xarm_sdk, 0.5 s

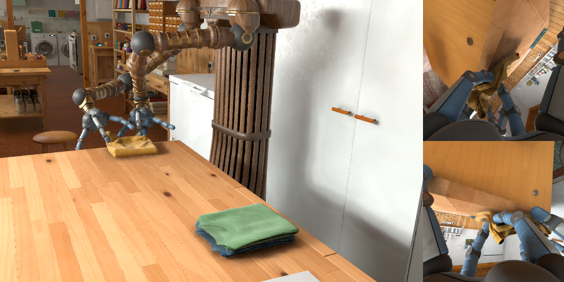R 670 71 886, -16 80 -57, -88 14 45, 195, tips 0 -142 158, 12 0 176, 0 120 173, -12 0 176. L 512 74 883, 35 79 -50, -83 51 23, 195, tips 0 151 152, 11 0 177, 0 -121 173, -12 0 178. Base. Camera 1270 1852 1440, -52 -81 -28, -84 53 3
right.set_servo_cartesian([670.4, 70.8, 885.8, 141.7, 43.1, -127.6])
right.set_gripper_position(850)
right.move_thumb(0.0, -141.8, 157.9)
right.move_index(11.5, 0.5, 176.1)
right.move_middle(0.0, 120.3, 173.4)
right.move_ring(-12.1, -0.5, 176.2)
left.set_servo_cartesian([511.8, 73.8, 883.3, 155.0, 56.4, -143.1])
left.set_gripper_position(850)
left.move_thumb(0.0, 151.2, 152.0)
left.move_index(11.2, 0.1, 177.0)
left.move_middle(-0.2, -120.5, 173.5)
left.move_ring(-12.1, 0.2, 177.6)
base.move(0.0, 0.0, 0.0)

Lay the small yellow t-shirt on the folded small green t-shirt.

right.set_servo_cartesian([671.5, 63.7, 906.3, 145.0, 38.9, -125.3])
right.move_thumb(0.0, -141.6, 158.1)
right.move_index(-1.1, 0.3, 168.4)
right.move_ring(0.4, -0.4, 168.5)
left.set_servo_cartesian([510.5, 75.2, 906.2, 165.0, 50.6, -135.1])
left.move_thumb(0.0, 151.1, 152.1)
left.move_index(-1.6, 0.2, 169.3)
left.move_middle(-0.2, -120.9, 173.3)
left.move_ring(0.6, 0.2, 169.9)
base.move(0.0, -0.2, 0.0)
